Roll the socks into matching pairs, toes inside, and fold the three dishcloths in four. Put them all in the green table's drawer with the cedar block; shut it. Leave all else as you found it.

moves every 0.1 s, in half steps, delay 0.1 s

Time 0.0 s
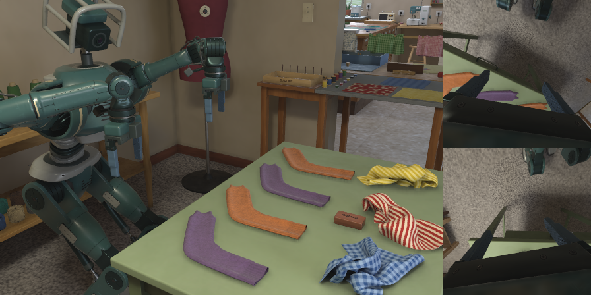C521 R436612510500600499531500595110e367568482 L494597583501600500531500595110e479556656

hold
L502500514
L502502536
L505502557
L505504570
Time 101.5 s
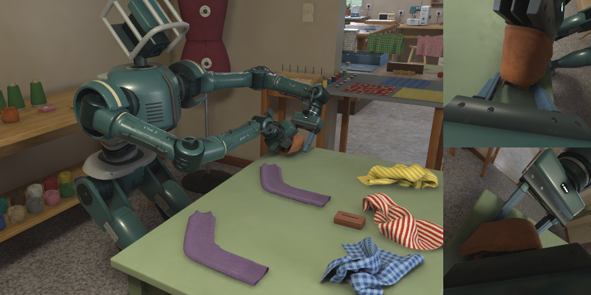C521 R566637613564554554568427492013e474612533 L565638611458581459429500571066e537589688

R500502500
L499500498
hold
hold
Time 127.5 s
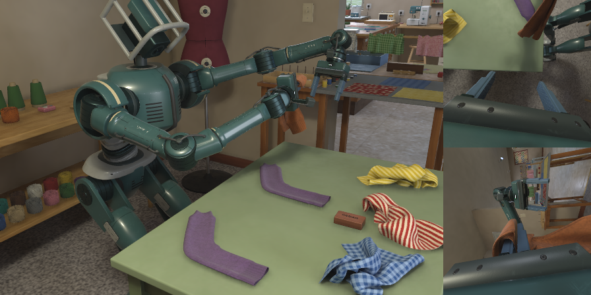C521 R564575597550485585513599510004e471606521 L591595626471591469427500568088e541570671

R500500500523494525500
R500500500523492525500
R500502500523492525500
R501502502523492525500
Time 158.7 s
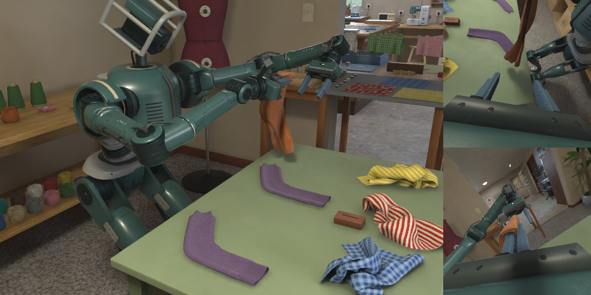C521 R551569581571500570565536434003e455591497 L574588610447571453434500575070e542574672

R503506501527500529500
R503506503529500528500
R503504501528500526500
R503506501528500526500
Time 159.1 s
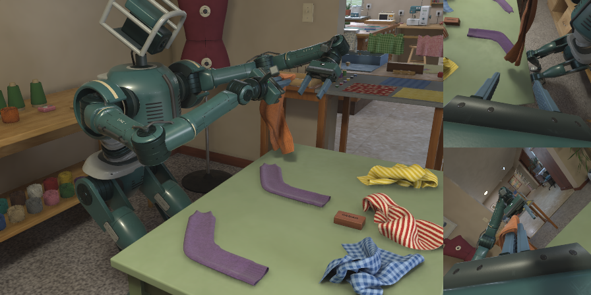C521 R551570582571500570556561444003e455591498 L574588610447571453434500575070e542574672

R503506501528500526500
R503506503528500526500
R503504501528498526500
R503504501528498526500
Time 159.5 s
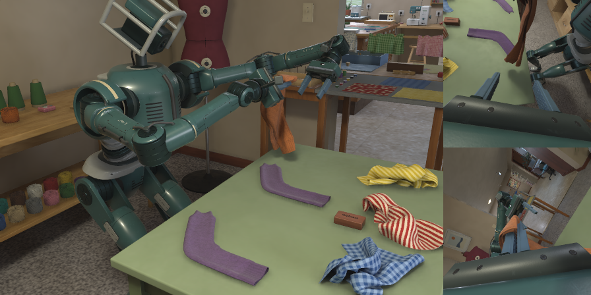C521 R552572582571500571542581458003e456592498 L574588610447571453434500575070e542574672

R503504501528500526500
R501504504528500526500
R501504502528500526500
R503506501530500526500
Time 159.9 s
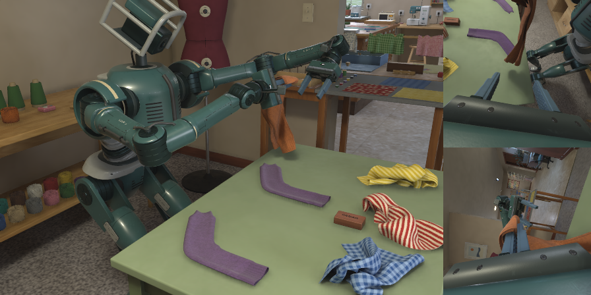C521 R552573582571499571525594477003e456592498 L574588610447571453434500575070e542574672

R503504501530500526500
R503506503528500526500
R503504503530500526500
R503504501530498526500
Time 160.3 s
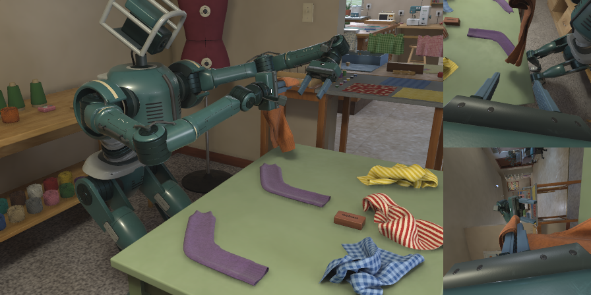C521 R553574583571497570507600498003e456591498 L574588610447571453434500575070e542574672

R503506501530498526500
R503506501529498524500
R501504504529500524500
R503504501530500526500
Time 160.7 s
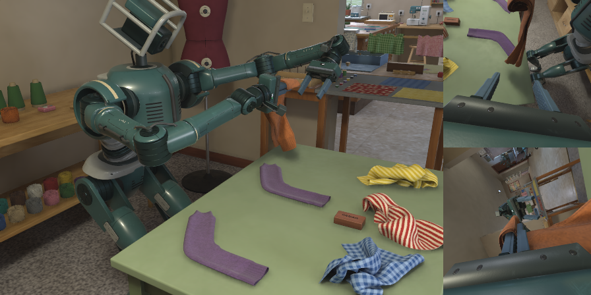C521 R553575583571495570489598519003e456591498 L574588610447571453434500575070e542574672

R503502501530498526500
R503504501529498524500
R501504504531498523500
R501504504532498525500
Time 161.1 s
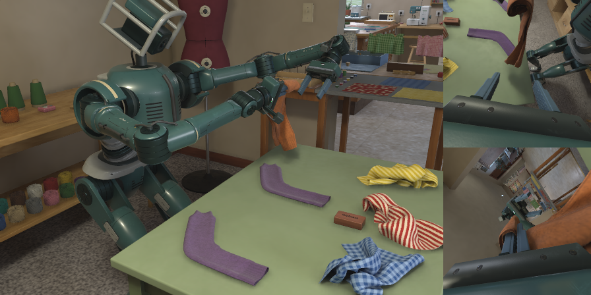C521 R554575583571492570472588539003e456591498 L574588610447571453434500575070e542574672

R503506501530496526500
R503504501529496524500
R503504501531496523500
R503504501531498523500
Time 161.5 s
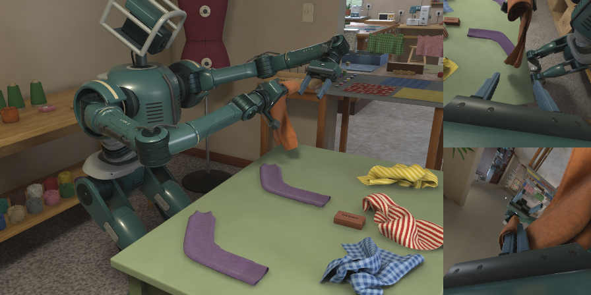C521 R554576584571489570456570556003e457594499 L574588610447571453434500575070e542574672

R503504501531498523500
R503502501529496522500
R501502502518496515500
hold
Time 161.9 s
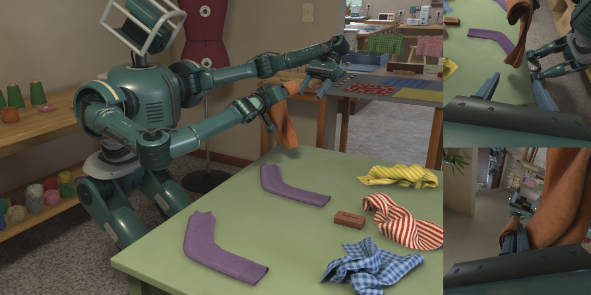C521 R555577584571487569445551566003e457596500 L574588610447571453434500575070e542574672

hold
hold
hold
hold
hold
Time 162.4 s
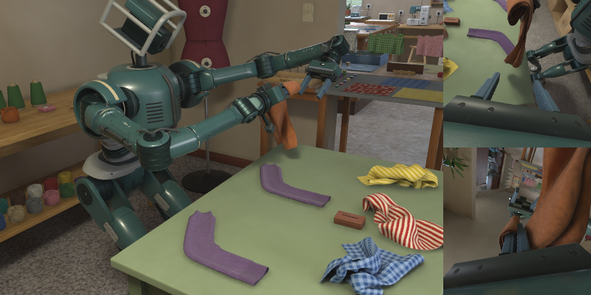C521 R554577584571487569445551566003e457596500 L574588610447571453434500575070e542574672

hold
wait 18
R500502500513496508500
R500502500525492519500
R500504500529490524500
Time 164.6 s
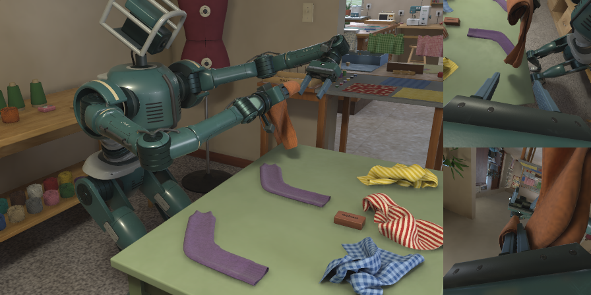C521 R554578584570486570442545568003e457599501 L574588610447571453434500575070e542574672

R499502503529490524500
R499504503530490521500
R498502501530490521500
R500504500529490522500
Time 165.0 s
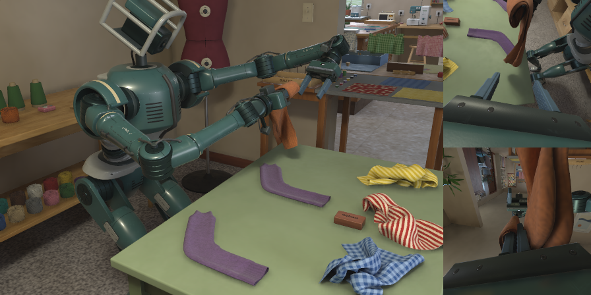C521 R554578584568482571432519570003e457606503 L574588610447571453434500575070e542574672

R500502500529490522500
R500502500529490522500
R500504500530490521500
R500502500530490521500
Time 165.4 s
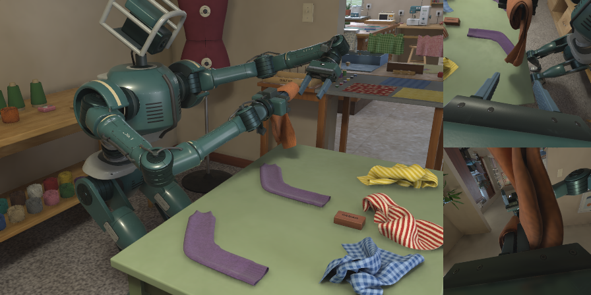C521 R554579584566478572426493566003e457611505 L574588610447571453434500575070e542574672

R501502502530492521500
R501502502532492521500
R500504500532492519500e499540523
R501504497532492519500
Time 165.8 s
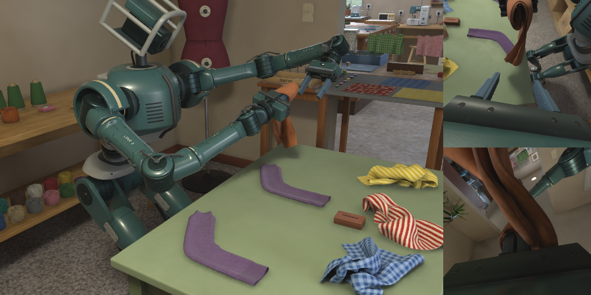C521 R554579585565472570425467557003e457617508 L574588610447571453434500575070e542574672

R502502499532492519500
R502502499531492517500
R502504499533492516500
R502504499533494516500
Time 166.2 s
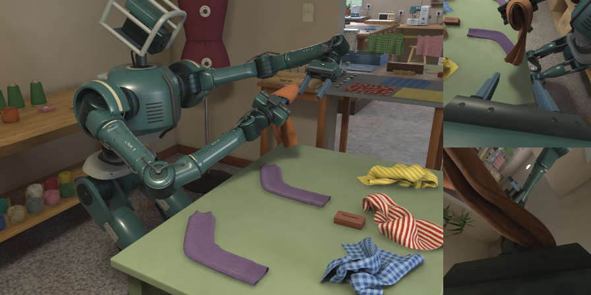C521 R555580584566464566428446543003e457624513 L574588610447571453434500575070e542574672

R502504499531494517500
R502504499529494518500
R504504499529496518500
R504504499530498520500
